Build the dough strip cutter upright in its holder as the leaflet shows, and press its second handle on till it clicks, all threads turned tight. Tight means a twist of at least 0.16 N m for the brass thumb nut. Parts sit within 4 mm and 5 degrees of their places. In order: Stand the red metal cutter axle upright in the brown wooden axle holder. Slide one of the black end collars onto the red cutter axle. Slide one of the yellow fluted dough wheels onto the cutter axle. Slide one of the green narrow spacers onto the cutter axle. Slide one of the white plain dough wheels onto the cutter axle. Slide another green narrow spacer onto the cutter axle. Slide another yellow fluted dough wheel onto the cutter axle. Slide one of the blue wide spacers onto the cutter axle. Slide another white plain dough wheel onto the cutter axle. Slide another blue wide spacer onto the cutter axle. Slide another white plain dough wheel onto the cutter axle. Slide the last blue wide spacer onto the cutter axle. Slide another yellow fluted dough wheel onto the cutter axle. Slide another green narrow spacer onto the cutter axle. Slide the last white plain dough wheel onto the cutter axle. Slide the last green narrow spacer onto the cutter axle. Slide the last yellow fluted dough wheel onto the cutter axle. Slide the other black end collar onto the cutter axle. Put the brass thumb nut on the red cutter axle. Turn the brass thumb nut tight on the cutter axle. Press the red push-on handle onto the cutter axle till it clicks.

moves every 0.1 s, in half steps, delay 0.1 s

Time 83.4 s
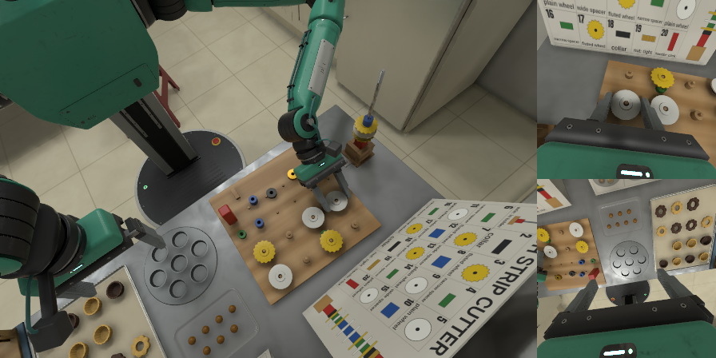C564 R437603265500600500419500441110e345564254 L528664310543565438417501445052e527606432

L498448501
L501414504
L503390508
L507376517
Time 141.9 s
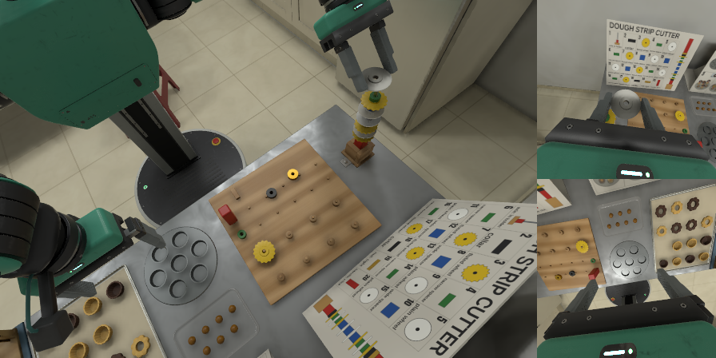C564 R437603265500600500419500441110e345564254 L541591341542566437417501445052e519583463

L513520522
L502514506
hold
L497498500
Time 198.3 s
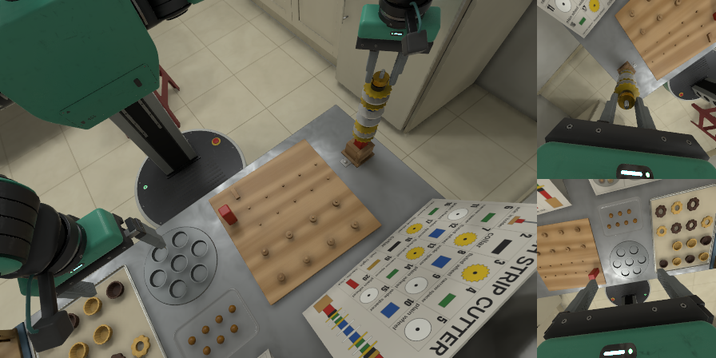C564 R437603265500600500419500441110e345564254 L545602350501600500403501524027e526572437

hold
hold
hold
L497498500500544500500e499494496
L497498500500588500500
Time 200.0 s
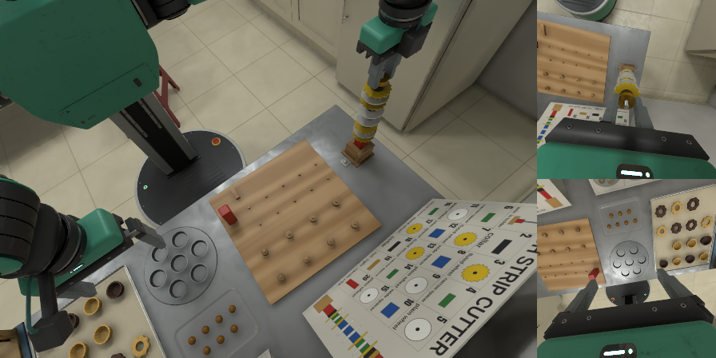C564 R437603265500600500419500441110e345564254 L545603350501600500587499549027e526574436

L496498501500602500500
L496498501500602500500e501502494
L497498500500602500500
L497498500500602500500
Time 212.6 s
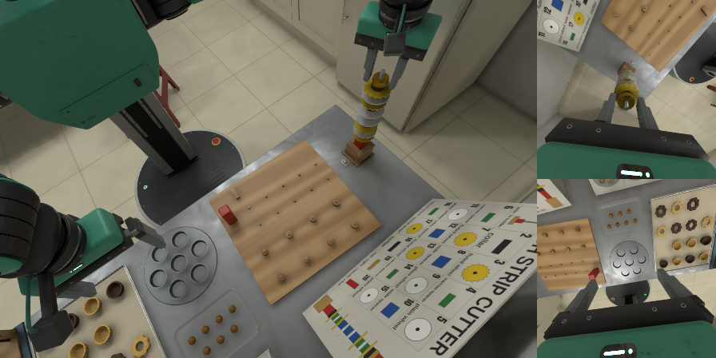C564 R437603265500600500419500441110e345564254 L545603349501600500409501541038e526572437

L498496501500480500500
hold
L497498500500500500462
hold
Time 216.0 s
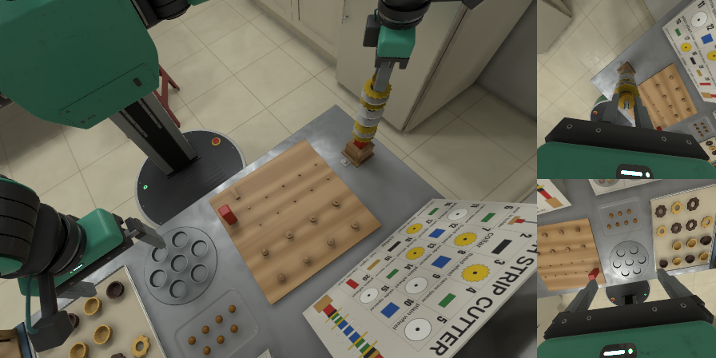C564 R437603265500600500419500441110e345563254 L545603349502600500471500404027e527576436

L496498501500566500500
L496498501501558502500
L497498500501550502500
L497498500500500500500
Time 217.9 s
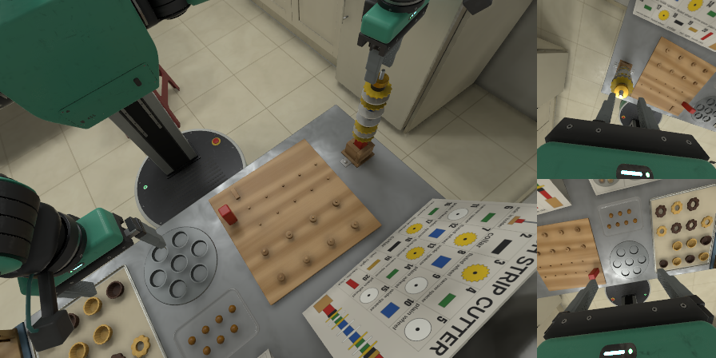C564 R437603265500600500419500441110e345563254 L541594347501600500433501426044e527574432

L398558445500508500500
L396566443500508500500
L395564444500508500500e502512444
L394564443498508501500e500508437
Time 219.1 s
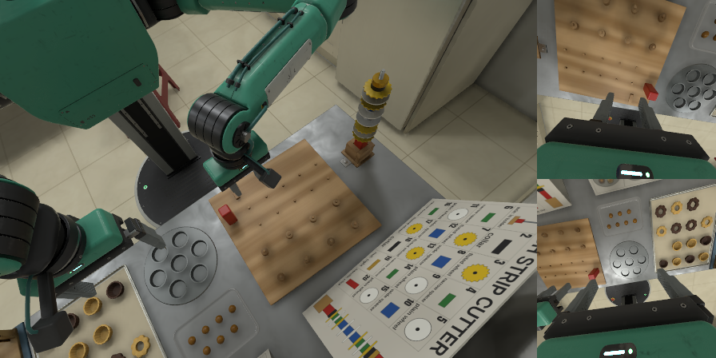C564 R437603265500600500419500441110e345563254 L475634310502600500420501440046e522583388

L436548472500504500500
L464534491500504500500
L485520503
L493510507
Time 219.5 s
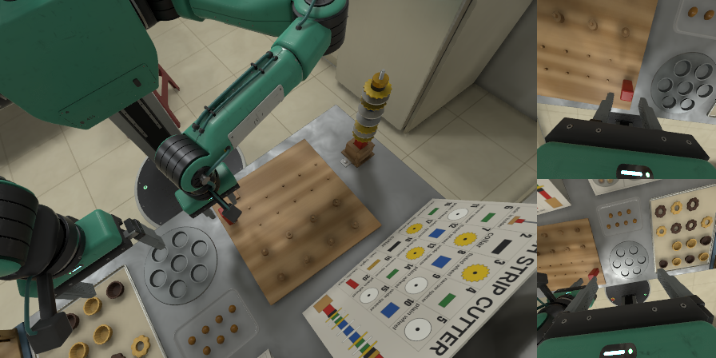C564 R437604264500600500419500441110e345563254 L461645303502600500417502444046e517589375

L497504502
L498502501
L498500501
hold
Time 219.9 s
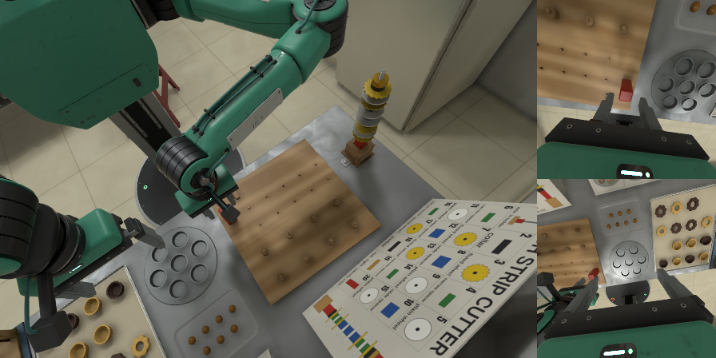C564 R437603264500600500419500441110e345563254 L460647303501600500417501444046e517590375

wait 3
L501498502
L502498503
hold
hold
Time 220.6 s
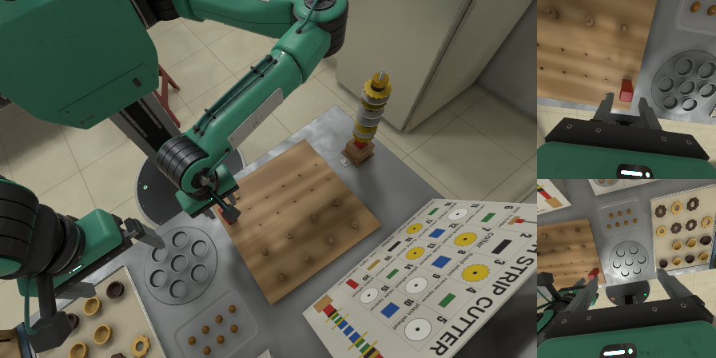C564 R437603264500600500419500441110e345563254 L461647303501600500417501444046e517590376

L498502501
L498520501
L500542503499500498500
L500564503e498526497
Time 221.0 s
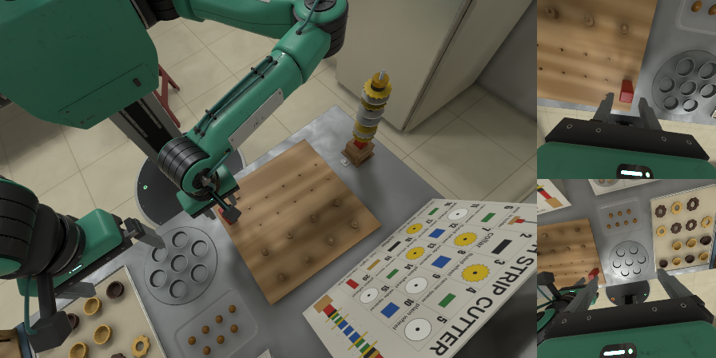C564 R437603264500600500419500441110e345563254 L461649303501600500417501444046e517591376

L500574503
L498560501
L497538502
L498518501
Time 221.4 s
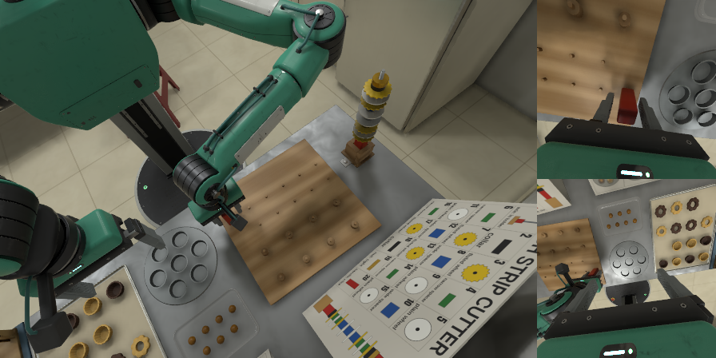C564 R437603264500600500419500441110e345564254 L461663303502600500417501444046e516597375

L498506501
hold
L500498503500498500460
L500498503500498500460
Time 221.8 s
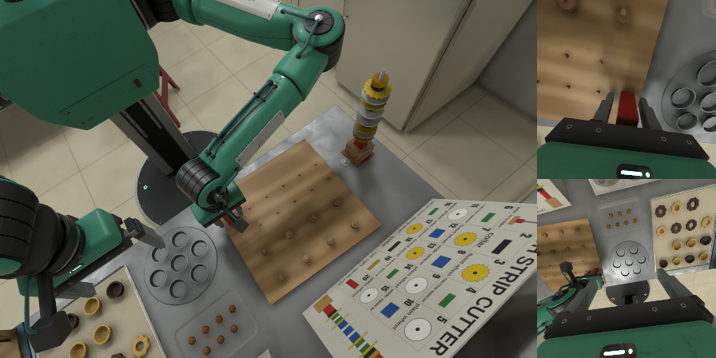C564 R437603264500600500419500441110e345564254 L461666303502600500417501444046e516599375

L498498501500500500460
L498498501500500500474
hold
hold
L500478500
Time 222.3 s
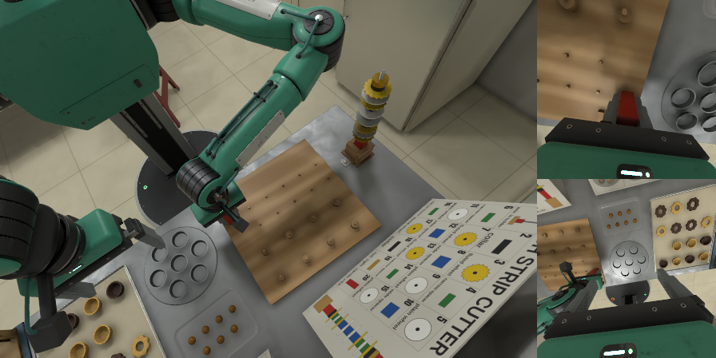C564 R437603264500600500419500441110e345564254 L461666303502600500418501443026e516599375

L504454502
L519430513
L539414524
L564412536e530454560
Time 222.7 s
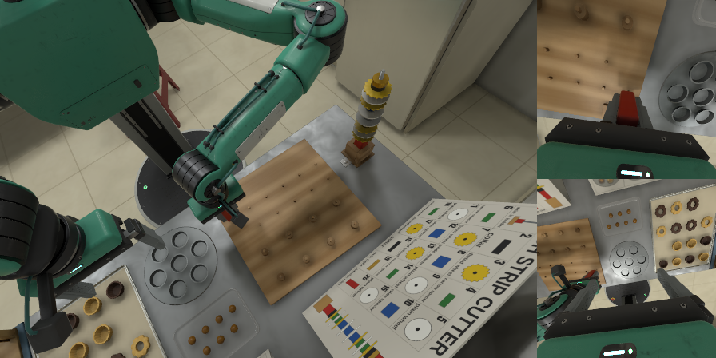C564 R437604264500600500419500441110e345564254 L463657304502600500418501443026e518595377

Re504498499 L581416546500500500500e531454576
L585420548e528460581
L588422548
L588420548
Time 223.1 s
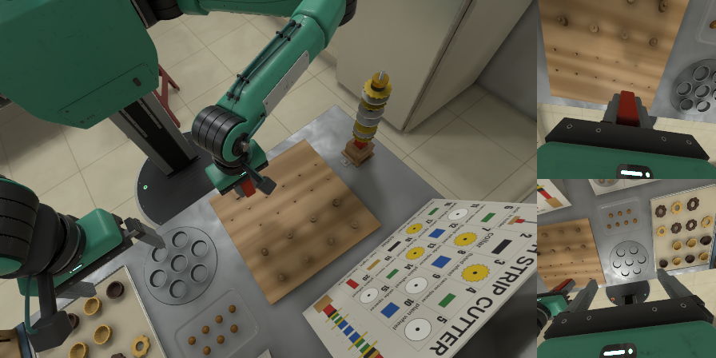C564 R437604265500600500419500441110e345563254 L479638313502600499418501443026e524585394

L588420548
L588418548
L588420548e505476563
L585422548e501474558
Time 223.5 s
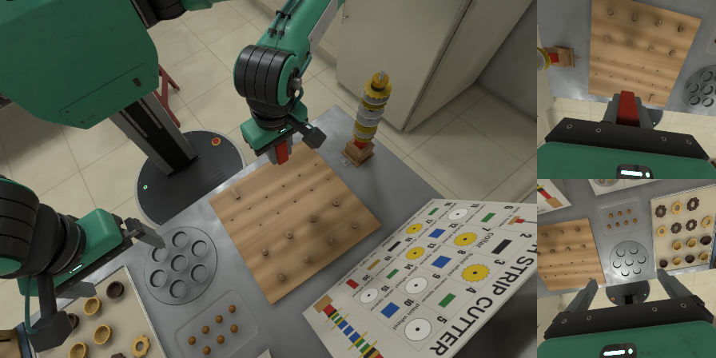C564 R437603265500600500419500441110e345563254 L498621324501600499418501443026e527579411

L585420548e500478552
L585422548e498482543
L587422547500498497500e497482534
L588424548e496484530
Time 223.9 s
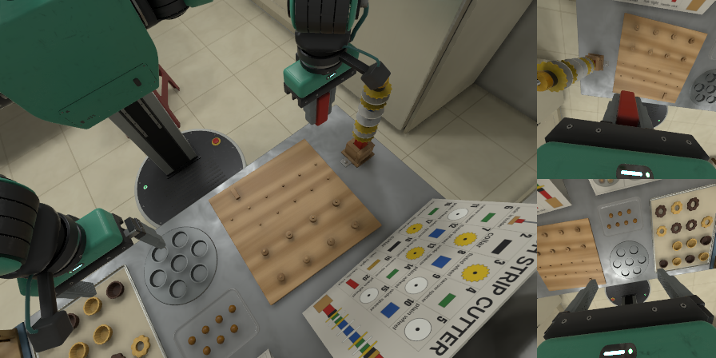C564 R437603265500600500419500441110e345563254 L518604335501600499418500443026e527574424

L588430548e496484522
L587452547e497490520
L579480542
L552508529
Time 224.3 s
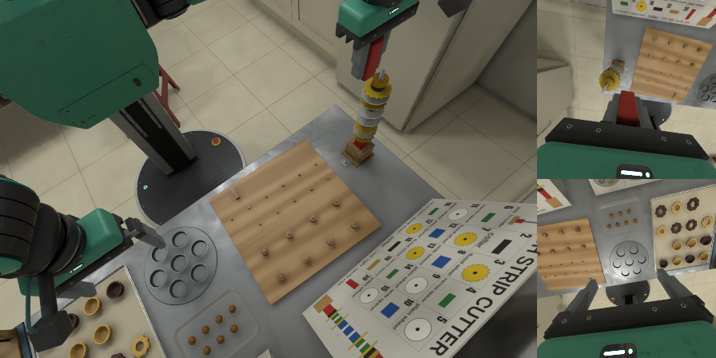C564 R437603265500600500419500441110e345563254 L538590346501600499418501442026e526571431

L522520514
L504516502
L497504500
hold
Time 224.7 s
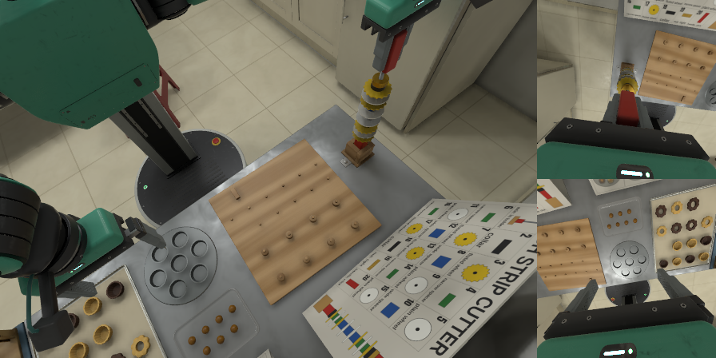C564 R437603265500600500419500441110e345564254 L545593350502600500418501442026e526573434

hold
hold
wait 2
L494496499
hold
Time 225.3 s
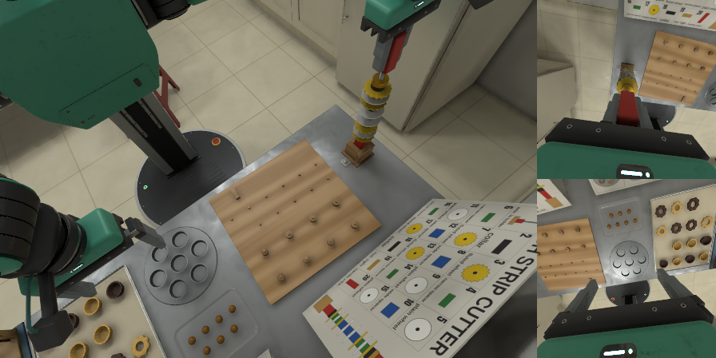C564 R437603265500600500419500441110e345564254 L545593350502600500418501442026e526573434

hold
hold
L496500501
L496506501
L497508502
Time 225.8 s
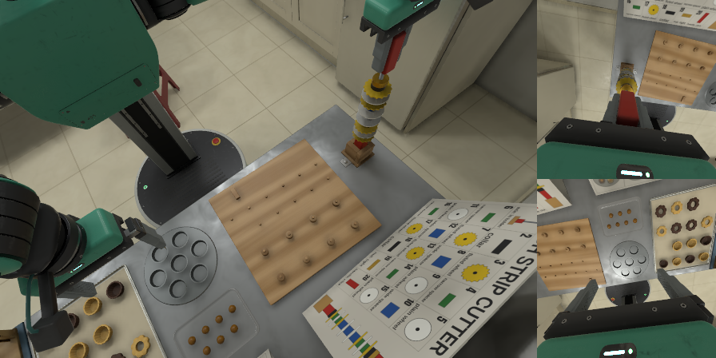C564 R437603265500600500419500441110e345564254 L545593350502600500418501442026e527573434

L497508502501500502500
L497508500
L497508500
L496508501
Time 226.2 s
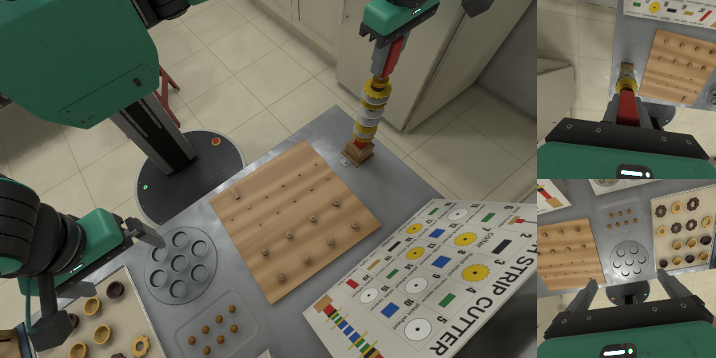C564 R437603265500600500419500441110e345564254 L545595350501600500418501442026e527574434

L497510502
L498510501
L497508500
L496508501
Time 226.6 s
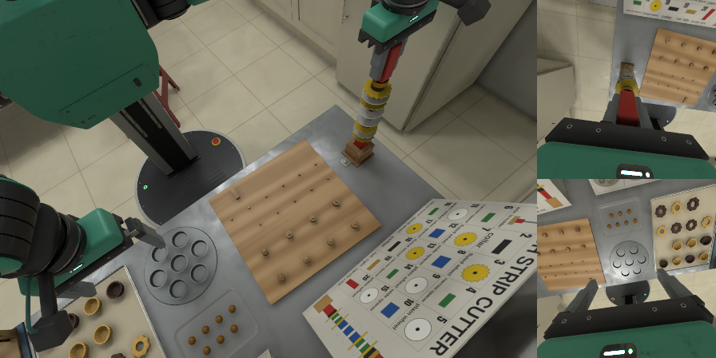C564 R437603265500600500419500441110e345564254 L545598350501600500418501442026e527575435

L497512500
L497498500
hold
hold
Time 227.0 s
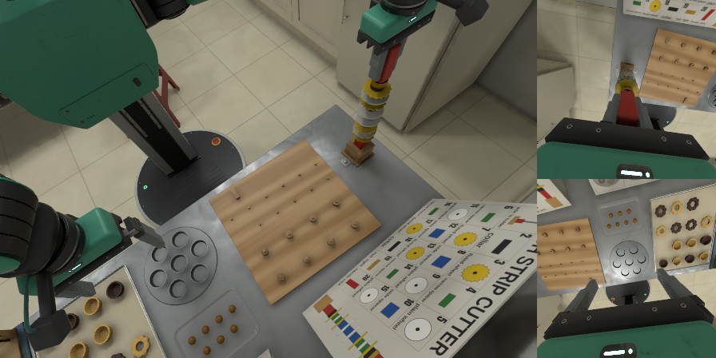C564 R437603265500600500419500441110e345564254 L544598350501600500418501442026e527575435

L498498501
hold
hold
L496504501
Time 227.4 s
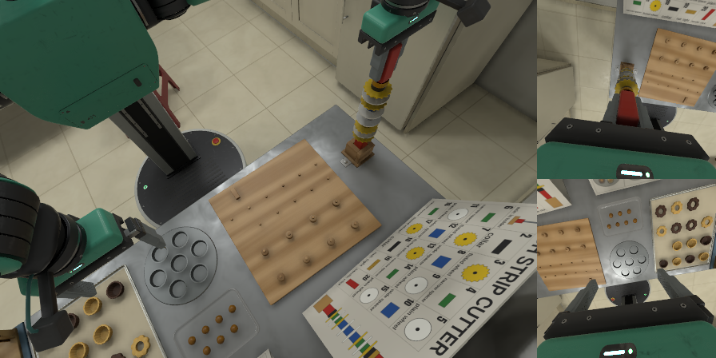C564 R437603265500600500419500441110e345564254 L545598350501600500418501442026e527575435

L496510501
L498516501
L500520500
hold
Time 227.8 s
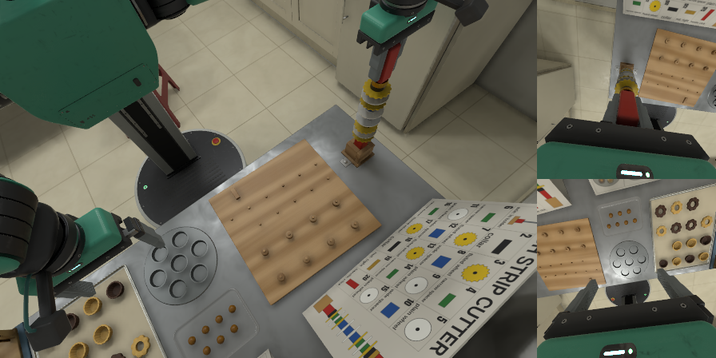C564 R437603265500600500419500441110e345563254 L544598350501600500418501442026e527576435

hold
L500512500
L498504501
L498496501
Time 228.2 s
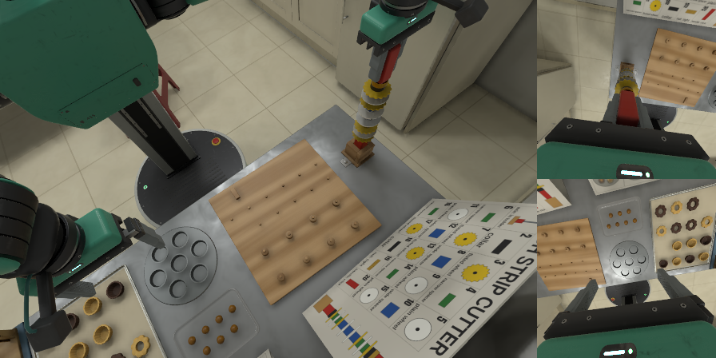C564 R437603265500600500419500441110e345564254 L545598350501600500418501442026e527576435

L498490501
hold
hold
hold
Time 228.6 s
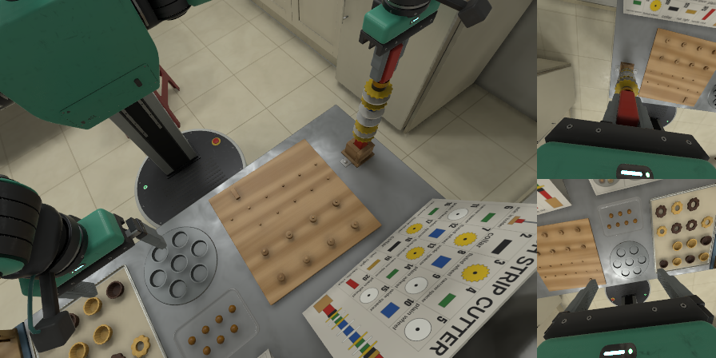C564 R437604265500600500419500441110e345564254 L545598350501600500418501442026e527576434

L496492501
hold
hold
L496498501
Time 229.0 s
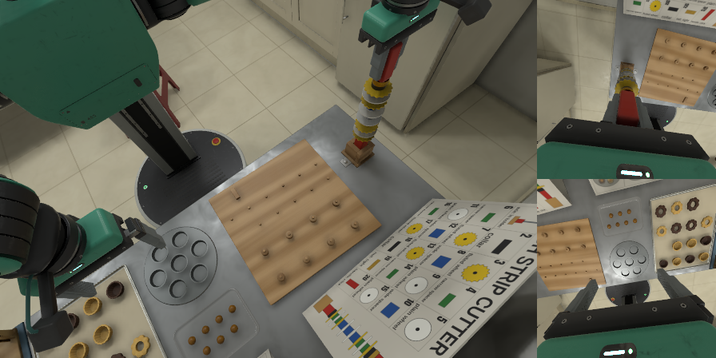C564 R437603265500600500419500441110e345563254 L545598350501600500418501442026e527576434

L496502501499500498520
hold
hold
hold
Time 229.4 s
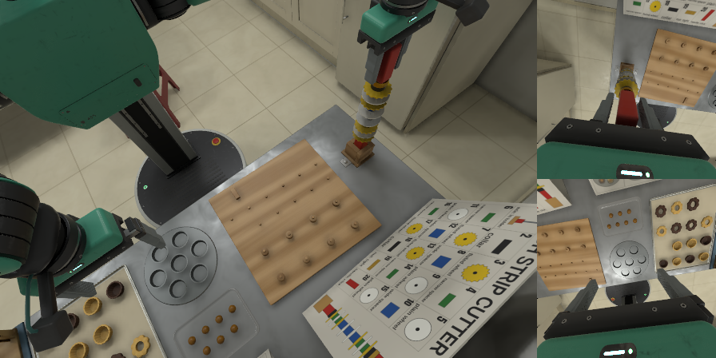C564 R437603265500600500419500441110e345563254 L545598350502600500418501442046e527576435

L497496500
L497478500
L497452500
L497422500e495458479
L493402505e490438482
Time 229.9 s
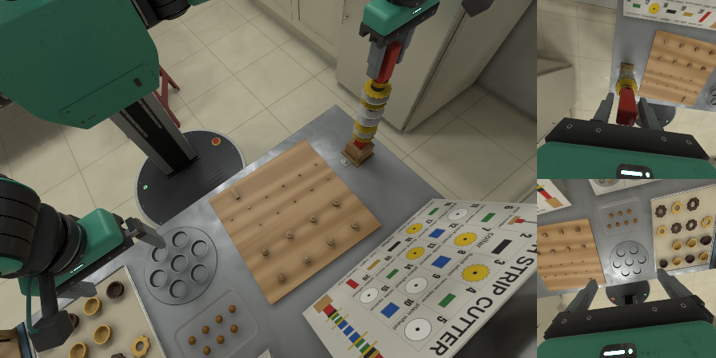C564 R437603265500600500419500441110e345564254 L545593350501600500418501442046e527574433

L475410534e484438516
L456434563e479448554
L447462581e479470574
L447484581e480488575
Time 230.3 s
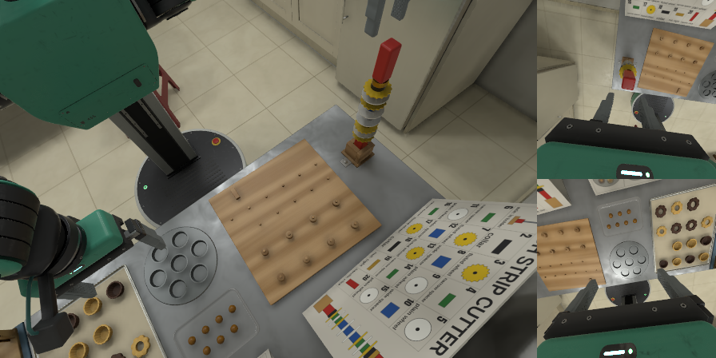C564 R437604264500600500419500441110e345564254 L540576357502600500418501442046e523562438

L459498560e485498555
L474500536e490498531
L484500516e495498513
hold
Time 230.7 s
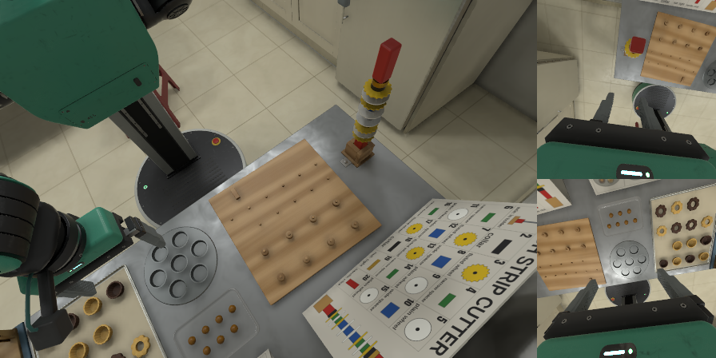C564 R437603265500600500419500441110e345563254 L532574370502600499418501442046e520560452

hold
hold
hold
hold
